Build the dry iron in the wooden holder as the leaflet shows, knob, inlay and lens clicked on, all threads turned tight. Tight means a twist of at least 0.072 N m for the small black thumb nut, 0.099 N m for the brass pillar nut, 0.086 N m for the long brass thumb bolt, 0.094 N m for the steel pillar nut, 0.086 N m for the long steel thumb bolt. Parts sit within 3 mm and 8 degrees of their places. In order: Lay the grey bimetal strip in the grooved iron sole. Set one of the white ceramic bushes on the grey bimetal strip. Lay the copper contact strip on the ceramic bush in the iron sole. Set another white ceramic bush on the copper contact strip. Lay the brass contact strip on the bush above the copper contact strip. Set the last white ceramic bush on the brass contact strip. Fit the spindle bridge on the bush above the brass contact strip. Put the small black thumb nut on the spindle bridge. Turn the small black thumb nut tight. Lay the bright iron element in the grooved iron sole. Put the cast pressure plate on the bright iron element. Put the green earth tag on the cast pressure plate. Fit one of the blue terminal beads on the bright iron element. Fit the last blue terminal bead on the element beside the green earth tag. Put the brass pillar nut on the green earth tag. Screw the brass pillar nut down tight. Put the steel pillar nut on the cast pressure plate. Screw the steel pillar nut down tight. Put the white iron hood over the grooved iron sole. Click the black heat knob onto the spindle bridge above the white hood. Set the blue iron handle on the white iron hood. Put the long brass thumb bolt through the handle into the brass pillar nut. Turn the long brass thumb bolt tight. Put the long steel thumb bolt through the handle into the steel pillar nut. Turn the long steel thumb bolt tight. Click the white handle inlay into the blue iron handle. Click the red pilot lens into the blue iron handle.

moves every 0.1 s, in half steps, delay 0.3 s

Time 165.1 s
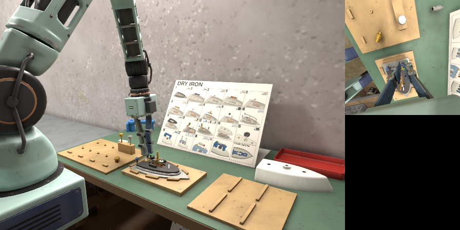C514 R474577445507600495560500580017e463442389

R483462504492514499512
R467480506484530498500
R450498512474544497500
R438502515469556492500
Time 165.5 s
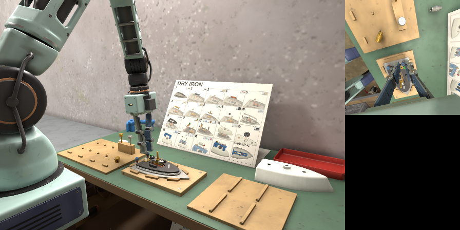C514 R473573445507600494562501579018e461441388

R432500516465560486500
R430500516464560484500
R434502515466556480500
R440502513468550478500
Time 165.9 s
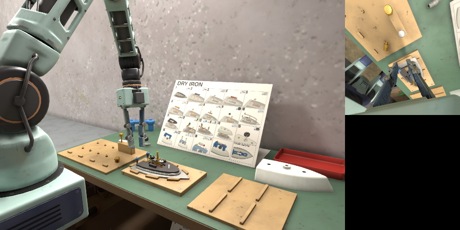C514 R463571447505597475583510555030e457445398

R452516511476538483500
R471544507485522488500
R488546501493510493500
R496524500
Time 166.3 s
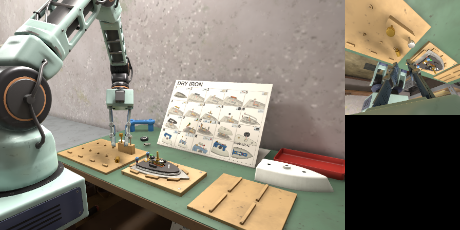C514 R449570450502586449599505513030e451458416

hold
hold
hold
hold
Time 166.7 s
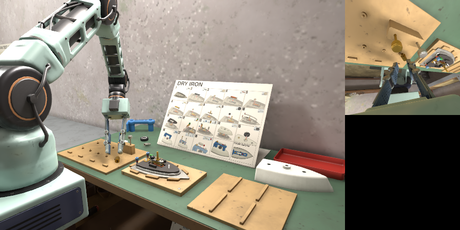C514 R445578451501581442600500502030e448466423

hold
hold
R506504501500488500500
R512512501500480500500e502508504
R510524501500484500500
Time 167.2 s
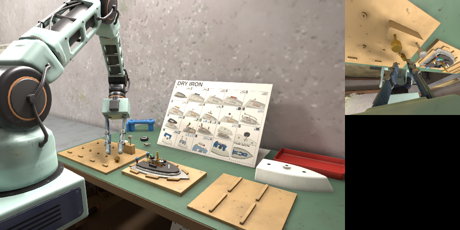C514 R445578451501582443600500502030e449466423

R506530499500492500500
R502524500500496500500
R500512500
R500504500
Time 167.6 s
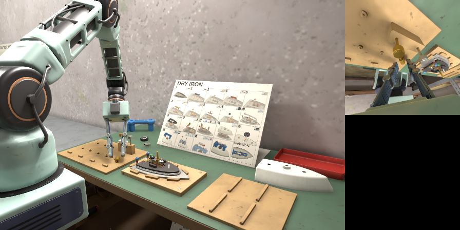C514 R447581451507582443599500513030e449467424

R500502500500500500470
hold
hold
hold
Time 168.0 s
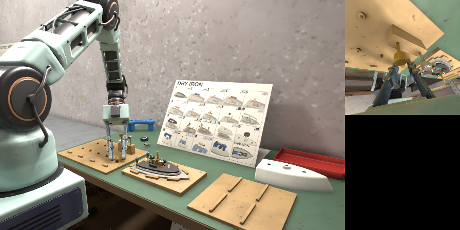C514 R447584451508582443599500514030e449469425

hold
hold
hold
hold
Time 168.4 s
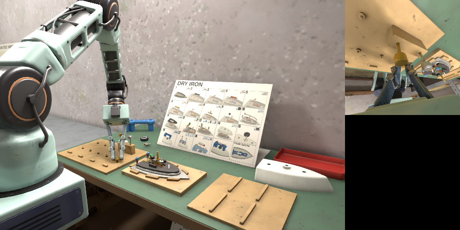C514 R447584451508582443599500514015e449469425

R500478498502502496500
R504460496503506490500
R511466493509518475500
R517484490517530460500
R524490487524538448500
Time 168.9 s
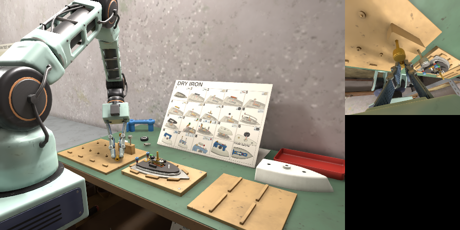C514 R447581451509582444599498513015e448468424

R528490483529542441500
R530490483535546440500
R530488483539546440500
R530486483543546443500
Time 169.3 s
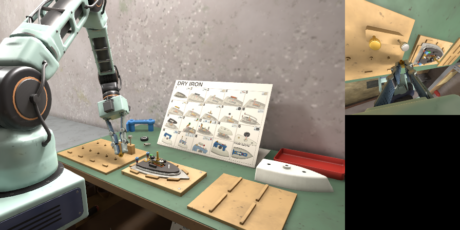C514 R452577448523584452593466486015e441459419

R530488483545546445500
R528490481548544447500
R528488483552542450500
R528488483556540452500
